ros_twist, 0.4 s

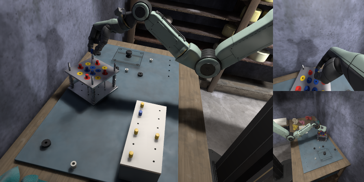R 807 -10 1089, 31 48 -82, 83 -56 -2, 0, tips 17 42 149, 22 68 150, 8 53 82, -13 50 73. Base. Camera 547 664 1493, 5 -75 -66, -98 -17 12

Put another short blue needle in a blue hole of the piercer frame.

twist: {linear: {x: -0.004, y: 0.005, z: -0.030}, angular: {x: 0.00, y: 0.00, z: 0.00}}
gripper: {position: 0.000}
thumb: {thumb_x: 0.000, thumb_y: 0.000, thumb_z: 0.000}
index: {index_x: 0.000, index_y: 0.000, index_z: 0.000}
middle: {middle_x: 0.000, middle_y: 0.000, middle_z: 0.000}
ring: {ring_x: 0.000, ring_y: 0.000, ring_z: 0.000}
cmd_vel: {linear: {x: 0.000, y: 0.000}, angular: {z: 0.000}}
